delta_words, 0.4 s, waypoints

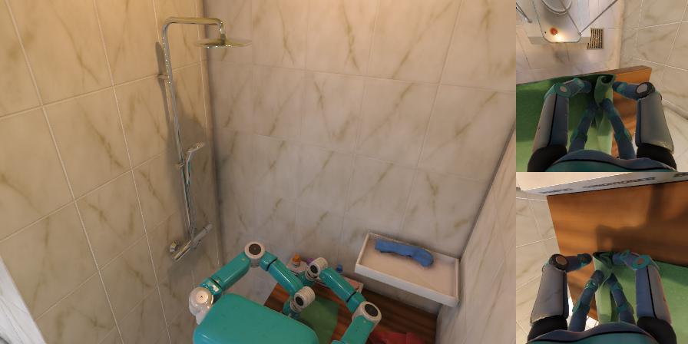R 202 1321 1147, -37 91 20, 23 30 -93, 31, tips 0 -29 123, 29 0 123, 0 16 126, -6 0 122. L 117 1326 975, -35 91 20, -91 -29 -30, 30, tips 0 29 123, 29 0 123, 0 -15 125, -9 0 124. Base. Camera 1357, 0 49 87, 100 0 0

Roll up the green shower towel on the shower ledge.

R right 8 down 6 near 4 tipaway 2 tipleft 3 close 14t500500500i499500500m500491497r500500500 L right 8 down 6 near 4 tipaway 2 tipleft 3 close 14t500500500i499500500m500505498r503500498 B500500500
